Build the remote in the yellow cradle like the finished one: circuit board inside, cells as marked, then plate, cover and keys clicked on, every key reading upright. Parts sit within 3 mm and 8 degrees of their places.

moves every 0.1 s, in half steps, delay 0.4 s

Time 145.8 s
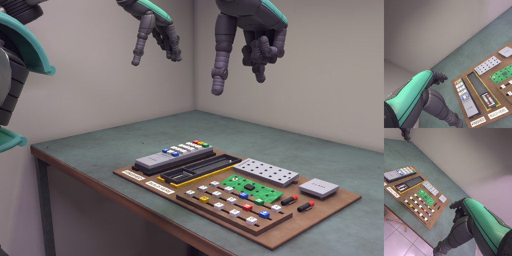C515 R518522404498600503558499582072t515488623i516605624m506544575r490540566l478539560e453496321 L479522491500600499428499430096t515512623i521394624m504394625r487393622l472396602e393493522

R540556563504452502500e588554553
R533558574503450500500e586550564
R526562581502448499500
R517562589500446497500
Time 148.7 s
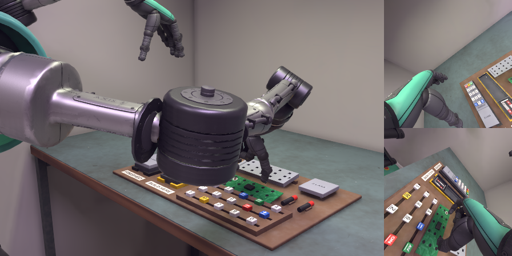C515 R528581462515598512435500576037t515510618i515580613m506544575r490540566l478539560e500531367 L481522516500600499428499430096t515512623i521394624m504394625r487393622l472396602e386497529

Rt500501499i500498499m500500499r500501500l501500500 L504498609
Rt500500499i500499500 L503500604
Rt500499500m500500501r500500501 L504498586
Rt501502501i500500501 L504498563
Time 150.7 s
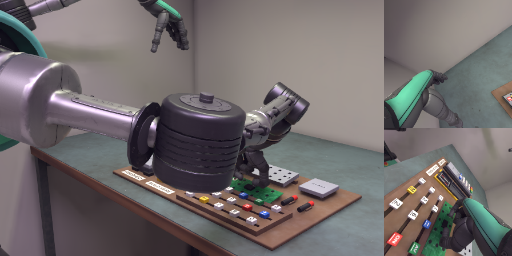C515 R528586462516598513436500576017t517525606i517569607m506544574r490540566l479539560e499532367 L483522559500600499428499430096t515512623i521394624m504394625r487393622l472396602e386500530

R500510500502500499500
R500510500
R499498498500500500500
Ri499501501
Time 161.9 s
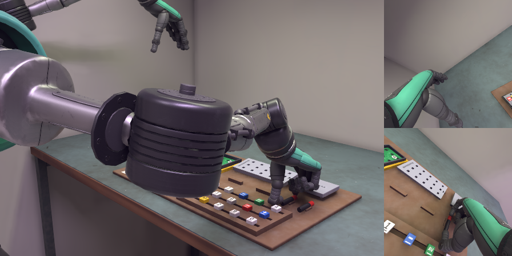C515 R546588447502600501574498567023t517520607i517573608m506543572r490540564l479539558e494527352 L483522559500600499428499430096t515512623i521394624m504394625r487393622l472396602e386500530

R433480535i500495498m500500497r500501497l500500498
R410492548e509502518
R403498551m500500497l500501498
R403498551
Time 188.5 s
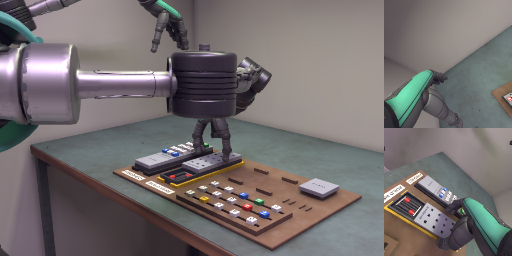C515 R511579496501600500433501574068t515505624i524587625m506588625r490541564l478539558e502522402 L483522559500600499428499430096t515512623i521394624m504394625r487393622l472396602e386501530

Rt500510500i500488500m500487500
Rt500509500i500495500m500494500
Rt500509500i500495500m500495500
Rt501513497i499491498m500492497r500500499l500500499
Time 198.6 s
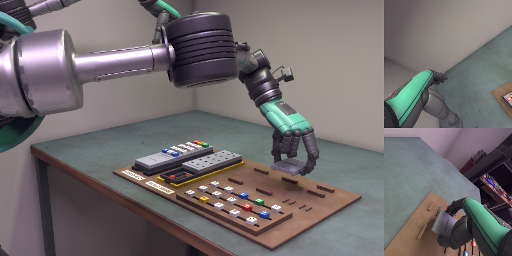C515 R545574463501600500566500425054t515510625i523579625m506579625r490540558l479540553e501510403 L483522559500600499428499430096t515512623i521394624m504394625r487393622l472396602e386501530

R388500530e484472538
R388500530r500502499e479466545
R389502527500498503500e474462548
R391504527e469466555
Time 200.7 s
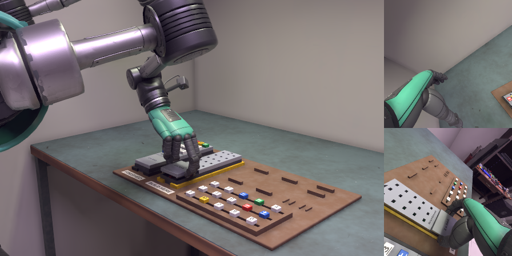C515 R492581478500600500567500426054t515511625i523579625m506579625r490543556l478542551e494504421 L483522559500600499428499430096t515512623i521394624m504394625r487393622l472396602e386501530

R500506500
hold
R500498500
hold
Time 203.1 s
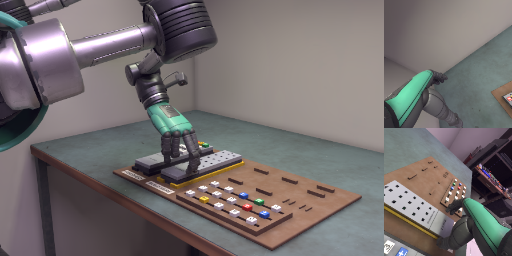C515 R492579478500600501567500426067t515506625i524587626m506588626r490540563l478540556e494503420 L483522559500600499428499430096t515512623i521394624m504394625r487393622l472396602e386501530

R502512499r500500501
R500514500498502501500
R500512500l500499501
R500508500500500500500
R500504500
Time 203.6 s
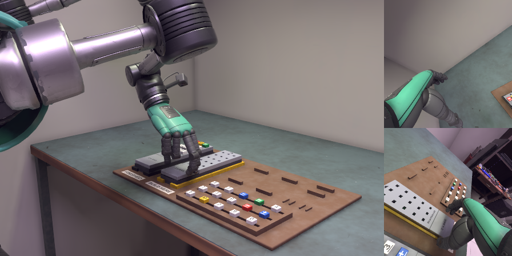C515 R492580478500600500567500426067t515506625i524587626m506588626r490540566l479540558e494504420 L483522559500600499428499430096t515512623i521394624m504394625r487393622l472396602e386501530

hold
R500500500
hold
hold
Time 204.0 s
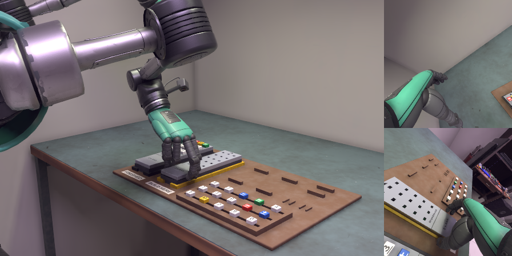C515 R492582478500600500567500425067t515506625i524587626m506588626r490540566l479539560e494505421 L483522559500600499428499430096t515512623i521394624m504394625r487393622l472396602e386501530

Rt500504500i500496500m500495500
hold
Ri500496500m500495500
Rt500504500i500495500m500495500
Rt500504500i500495500m500495500
Ri500495500m500495500
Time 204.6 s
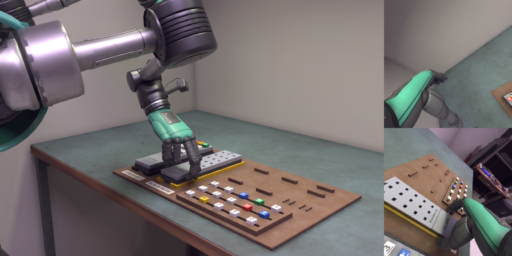C515 R492582478500600500567500425063t515507625i524586626m506586626r490540566l479539560e494505421 L483522559500600499428499430096t515512623i521394624m504394625r487393622l472396602e386501530

Rt500501500i500499500m500499500
Rt500505500i500498500m500497499r500500499l500500499
Rt500510499i500496499m500496498r500500497l501500497
Rt500512499i499495499m500494498
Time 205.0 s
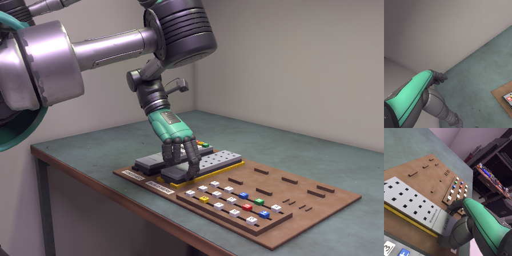C515 R492582478500600500567500425056t515510625i524581626m506581626r490540566l479539560e494505421 L483522559500600499428499430096t515512623i521394624m504394625r487393622l472396602e386501530

R500496500t501513499i499494500m500493499r500500497l501501497
R500490500i499494500r500500497l501501497
R499484498r500500497
R500486497499498498500i500494499r500500497l500500498
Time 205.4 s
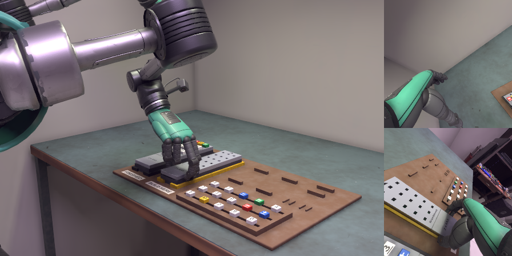C515 R492582478500600500567500425054t515511625i524580625m506580625r490540564l479539558e494505421 L483522559500600499428499430096t515512623i521394624m504394625r487393622l472396602e386501530

R500490497r500500497l500500498
hold
Rr500501497l500501498
hold
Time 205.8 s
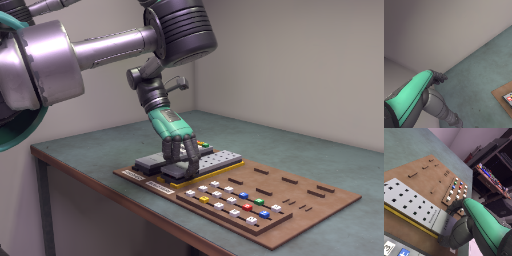C515 R492580478500600500567500425054t515511625i523580626m507580625r490540561l479540555e494504421 L483522559500600499428499430096t515512623i521394624m504394625r487393622l472396602e386501530

hold
Rr499501499l500501499
R499502498503500500500
R499506498
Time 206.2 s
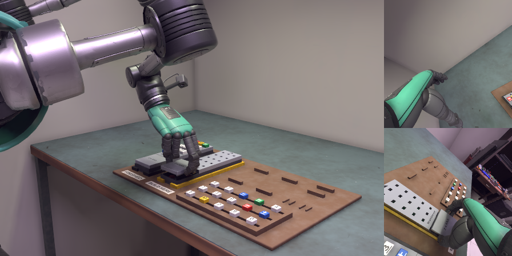C515 R492580478501600500567499426054t515511625i524580625m507580625r491541557l479541552e494503420 L483522559500600499428499430096t515512623i521394624m504394625r487393622l472396602e386501530

R500506500r500501499
R500506500
R501504502
R501504502
R500504500
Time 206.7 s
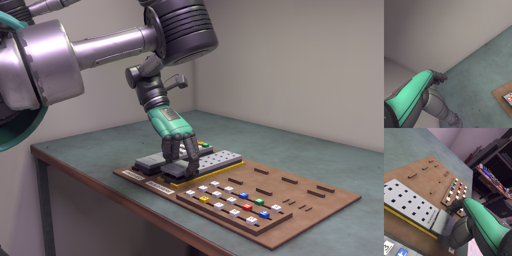C515 R492581477500600501567500426054t515511625i524580625m507580625r490542556l478541551e494504420 L483522559500600499428499430096t515512623i521394624m504394625r487393622l472396602e386501530

R500506500
R500506500
R500506500
hold
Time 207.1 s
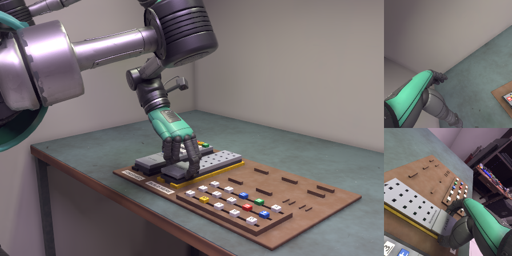C515 R492582478500600501567500426054t515511625i524580625m507580625r490542556l478541551e494505420 L483522559500600499428499430096t515512623i521394624m504394625r487393622l472396602e386501530

R500498500
hold
R500500500
hold
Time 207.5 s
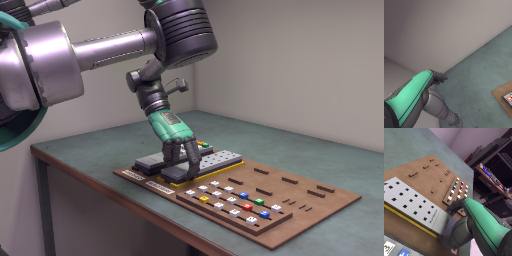C515 R492582478500600501567500426054t515511625i524580625m507580625r490542556l478541551e494505421 L483522559500600499428499430096t515512623i521394624m504394625r487393622l472396602e386500530

hold
hold
hold
hold
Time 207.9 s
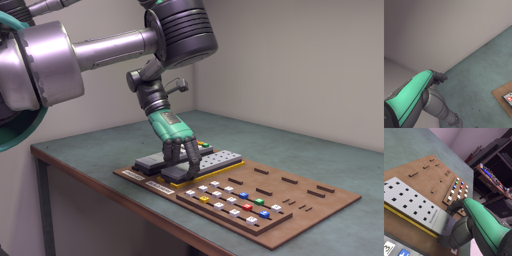C515 R492582478500600501567500426054t515511625i524580625m507580625r490542556l478541551e494505421 L483522559500600499428499430096t515512623i521394624m504394625r487393622l472396602e386501530

R500498500t500511499i500495500m500495499r500501500
Rt500504500i500498500m500498500
R500496500t500499500i500501500m500501500r500499500
R500494500t500499500i500501500m500501500r500499500
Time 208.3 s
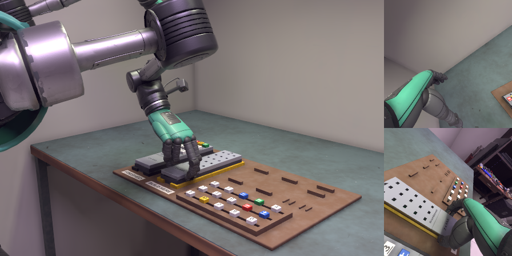C515 R492582478500600501567500426054t515511625i524580625m507580625r490542556l478541551e494505421 L483522559500600499428499430096t515512623i521394624m504394625r487393622l472396602e386501530

R500490500t500498500i500502500m500502500
R499486498t500498500i500502500m500502500
R496484498t500496500i500505500m500505500
R494484499497500500500i500506500m500506500r500498503l501498502e494482502
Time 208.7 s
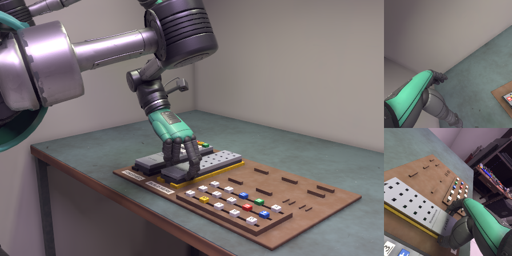C515 R492582478500600501567500426057t515509625i524581625m507581626r490542556l478541551e494505421 L483522559500600499428499430096t515512623i521394624m504394625r487393622l472396602e386501530

Rt500498500r500499506l500498505e494486505
Rr500499505l500499504
Rl500499503
Rr500500502l500500502
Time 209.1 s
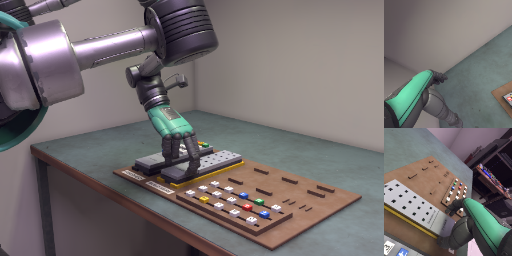C515 R492579478500600500567500426064t515506625i524586625m507586626r490541557l479541551e494503420 L483522559500600499428499430096t515512623i521394624m504394625r487393622l472396602e386500530

Rr500500502
R502504499502502499500r500500502l500500502
R503508500504502499500r500500502
R503512500r500500502l501500502
R500514500r500500502
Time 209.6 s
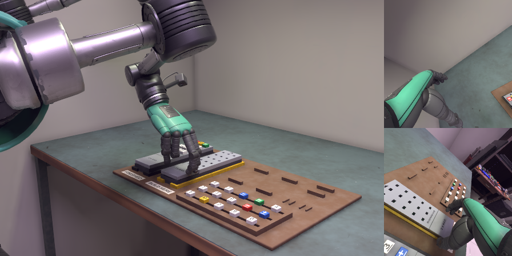C515 R491579478500600500567499426067t515506625i524588625m507588626r490540563l478539557e493502421 L483522559500600499428499430096t515512623i521394624m504394625r487393622l472396602e386501530

R500512500l501500502
R500508500l500500501
hold
hold
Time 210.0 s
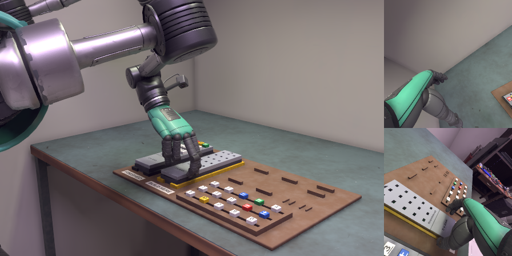C515 R492581478501600501567501425067t515506625i524588625m507588626r490540565l479539559e494503421 L483522559500600499428499430096t515512623i521394624m504394625r487393622l472396602e386500530

hold
Rt500504500i500495500m500495500
hold
Rt500504500i500495500m500495500
Rt500504500i500495500m500495500
Rt500504500i500495500m500495500
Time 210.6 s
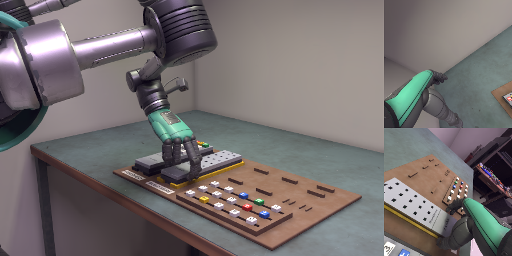C515 R492582478501600501567501425067t515506625i524588625m507588626r490540566l479539560e494504421 L483522559500600499428499430096t515512623i521394624m504394625r487393622l472396602e386500530

Rt500504500i500495500m500494500
Rt500501500i500499500m500499500
Rt500506500i499498500m500498499r500500499l500500499
Rt500511499i499496499m499496498r500500497l501500497
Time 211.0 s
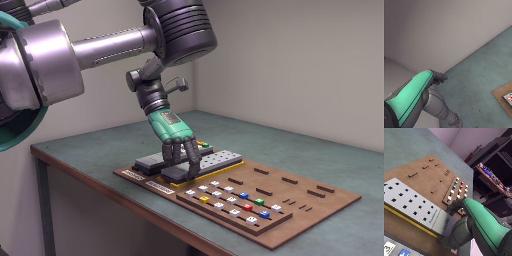C515 R492582478501600501567501425056t515510625i524581625m507581626r490540566l479539560e494504421 L483522559500600499428499430096t515512623i521394624m504394625r487393622l472396602e386501530

Rt500513499m499495499
R500496500i500494500m500494499r500500497
R500490500m500493499r500500497l501500498
R499486498i500493500l500500498
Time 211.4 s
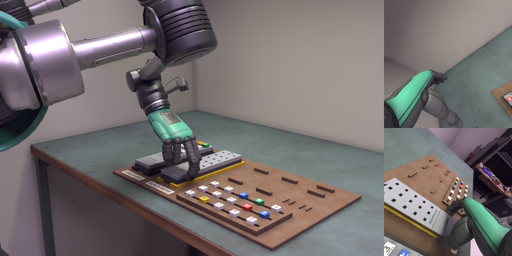C515 R492582478501600501567501425055t515510625i524580626m507580626r490540565l479539559e494504421 L483522559500600499428499430096t515512623i521394624m504394625r487393622l472396602e386501530

R499486498497498500500t501512499r500500497l500500498
R499490498r500500497l500500498
hold
Rm500494499r500501497l500501498
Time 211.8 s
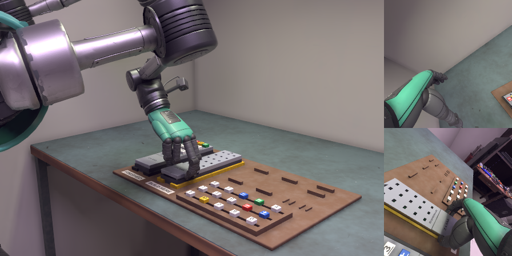C515 R492581478501600501567501425054t515511625i524580626m506580625r490540562l479539556e494503420 L483522559500600499428499430096t515512623i521394624m504394625r487393622l472396602e386500530

hold
hold
Rr499501499l500501499
R500504497
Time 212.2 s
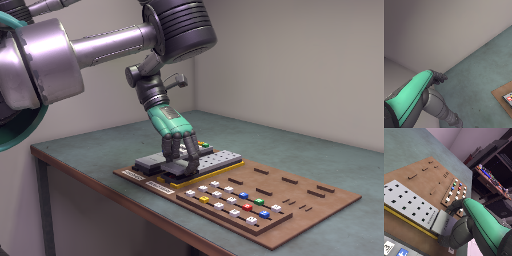C515 R492579478501600500567500426054t515511625i524580626m506580625r491541558l479540553e494503421 L483522559500600499428499430096t515512623i521394624m504394625r487393622l472396602e386501530

R500508497503500500500
R499508498r500501499l500501499
R500506500
R501504502
R501502502
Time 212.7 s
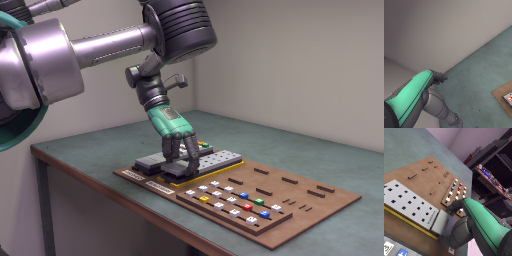C515 R492580477501600501567500426054t515511625i524580626m507580625r490542557l478541552e494503420 L483522559500600499428499430096t515512623i521394624m504394625r487393622l472396602e386501530

R501504502
R500506500
R499506498
R499504498
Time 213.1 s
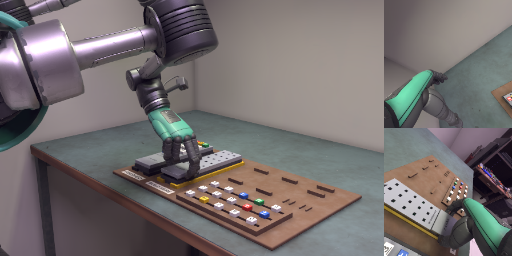C515 R492581478501600501567500426054t515511625i524580626m507580625r490542556l478542551e494504420 L483522559500600499428499430096t515512623i521394624m504394625r487393622l472396602e386501530

R500504500
R500498500
hold
hold
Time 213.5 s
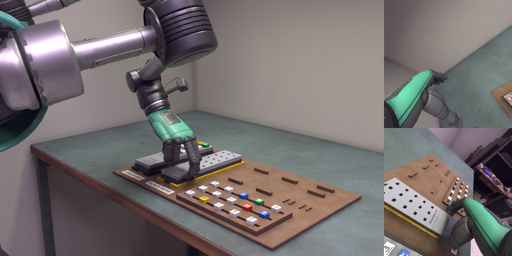C515 R492582478501600502567500426054t515511625i524579626m507580625r490542556l478542551e494504420 L483522559500600499428499430096t515512623i521394624m504394625r487393622l472396602e386500530

hold
hold
hold
hold
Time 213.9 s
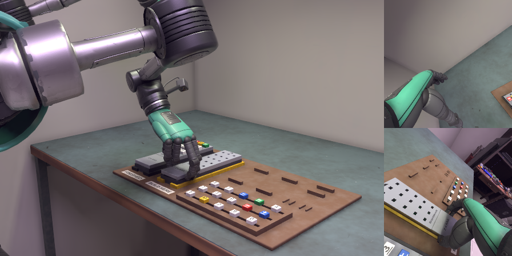C515 R492582478501600501567501426054t515511625i524579626m507580625r490542556l478542551e494504420 L483522559500600499428499430096t515512623i521394624m504394625r487393622l472396602e386501530

hold
Rt500507500i499497500m500497500
R500498500t500501500i500499500m500499500
R500496500t500499500i500501500m500501500
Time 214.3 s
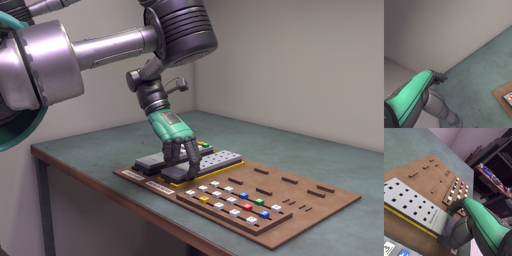C515 R492582478501600501567501426054t515511625i524579626m507580625r490542556l478542551e494504420 L483522559500600499428499430096t515512623i521394624m504394625r487393622l472396602e386500530

R499494498t500499500i500502500m500502500
R499490498t500498500i500503500m500503500
R500486500t500497500i500503500m500503500
R497486500497500500500t500495500i500506500m500506500r500498502l500499501
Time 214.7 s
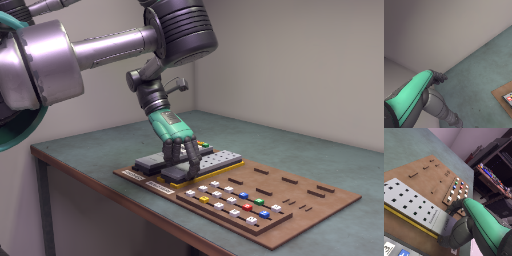C515 R492582478501600501567500426056t515510625i524580626m507580626r490542556l478542551e494504420 L483522559500600499428499430096t515512623i521394624m504394625r487393622l472396602e386501530

R496486498t500497500r500498506l501498505
Rt500499500r500499505l500499504
Rr500500504l501498504
Rr500500502l501498503
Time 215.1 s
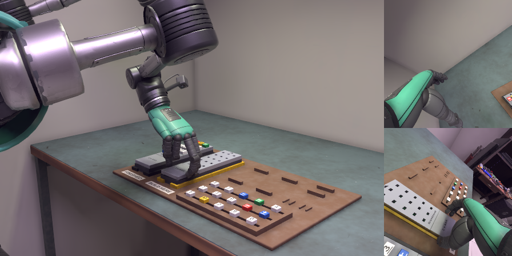C515 R492580478501600501567500426063t515507625i524584626m507584626r490542556l478542551e494503420 L483522559500600499428499430096t515512623i521394624m504394625r487393622l472396602e386500530

Rr500500502l501499503
R498500501t500502500i500499500m500497500r500500504l500500503
Rt500508500i500493500m500491500
Rt500511500i500490500m500488500
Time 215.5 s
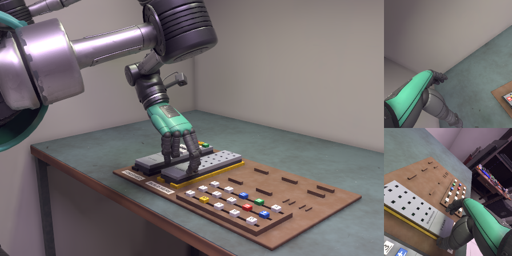C515 R492579477501600500567500426067t515505625i524587626m507588626r490541562l479539556e494503420 L483522559500600499428499430096t515512623i521394624m504394625r487393622l472396602e386501530

Rt500511500i500489500m500488500
Rt500510500i500488500m500487500
Rt500510500i500487500m500487500
Rt500510500i500488500m500494500
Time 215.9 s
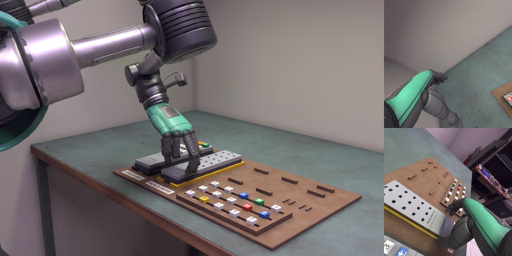C515 R492579478501600500567500426054t515512625i524582626m507580626r490541565l478539559e494503420 L483522559500600499428499430096t515512623i521394624m504394625r487393622l472396602e386501530

Rt500510500i500493500m500495500
Rt500507498i499495498m499495498
Rt502523492i498487496m499486495r500500498l500501498
Rt500502499i500498499m500498499r500500501l501500500
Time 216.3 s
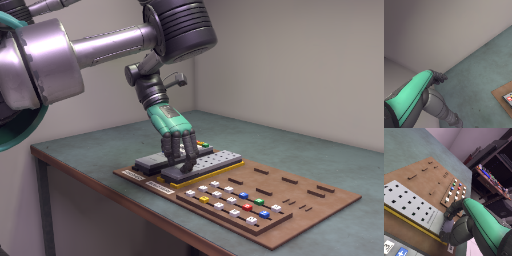C515 R492579478501600500567500426027t515524625i524567626m507566626r490541566l478539559e494503420 L483522559500600499428499430096t515512623i521394624m504394625r487393622l472396602e386501530

R499508498t501512497i499495499m500495499r500500499l501500499
R497516500503500500500t499490504i501507502m500507503r500500501l500500501
R497522500r500500501l500500501
R497526500t499490503i501507502m500507502
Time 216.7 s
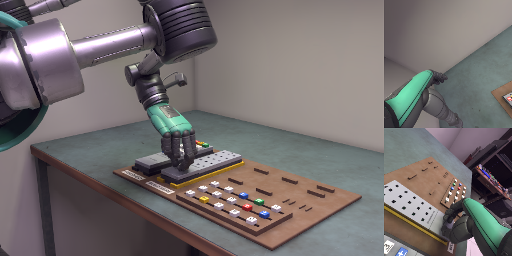C515 R492579478501600500567500426000t516541620i523556623m506556623r490541565l479539558e494503420 L483522559500600499428499430096t515512623i521394624m504394625r487393622l472396602e386501530

R499526498t499489503i501507502m500507502
R499526498t498488503i502508503m501508503
Rt498486503i502509503m501508503
Rt498484503i502510503m501508503
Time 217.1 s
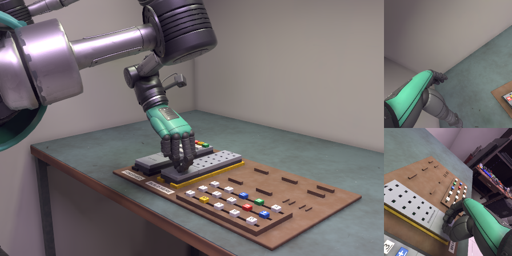C515 R491580478502600502567500426005t516539622i523558624m506559623r490540566l479539559e494504420 L483522559500600499428499430096t515512623i521394624m504394625r487393622l472396602e386500530

R500524500t498480503i502514503m501511503
R500512500t498476503i502518503m500515503
R500498500t498476503i502520503m500516504
R502484499t498479502i502518502m500514503e499488496
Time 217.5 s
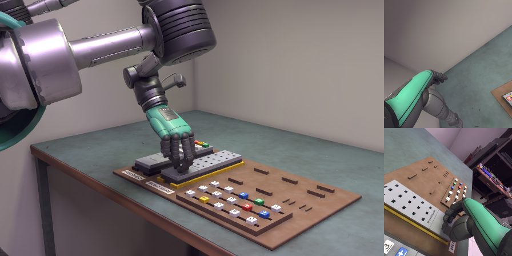C515 R491580478502600502567500426007t516537622i523559624m506560623r490540566l479539560e494504420 L483522559500600499428499430096t515512623i521394624m504394625r487393622l472396602e386501530

R502474499t499495500e493470498
R499476498t501509499i499497499m500499499
Rt501513499i499490499m500492499
Ri499490499m500491498
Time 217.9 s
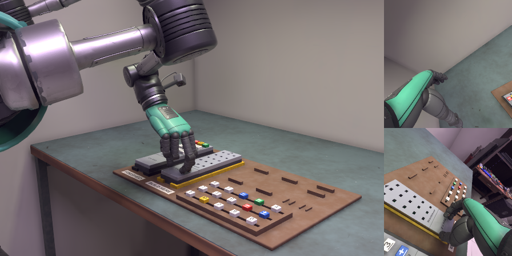C515 R491579478501600501567500426047t514514625i525577627m506575627r490540566l479539560e494503420 L483522559500600499428499430096t515512623i521394624m504394625r487393622l472396602e386501530

Rm500494499
Rt500502500i499497500
hold
Rt500499500i499501500m500499500
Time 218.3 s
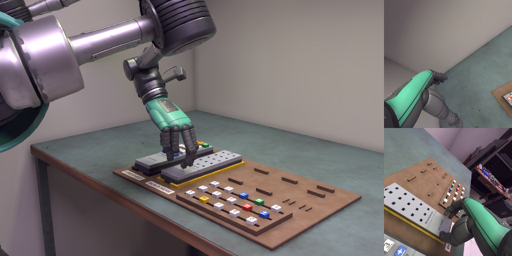C515 R491576478501600501567501426033t515523625i524571626m506571626r490540566l479539560e493500420 L483522559500600499428499430096t515512623i521394624m504394625r487393622l472396602e386501530

Rt500492501i499511502m499491494
Rt500479502i496525502m499478477
Rt500469500i495532499m499477461
Rt500471497i494526496m502487460
Ri495514496m502496472
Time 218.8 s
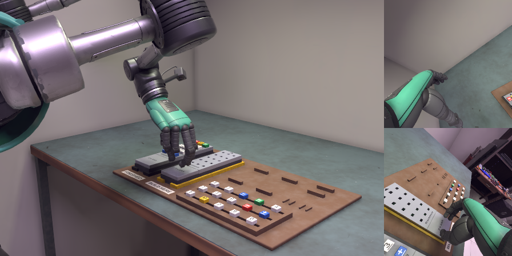C515 R491576478501600501567501426031t515523625i523571626m506566624r490540566l479539560e493500420 L483522559500600499428499430096t515512623i521394624m504394625r487393622l472396602e386501530

Rm500500488
Rm500499495
hold
B496500500
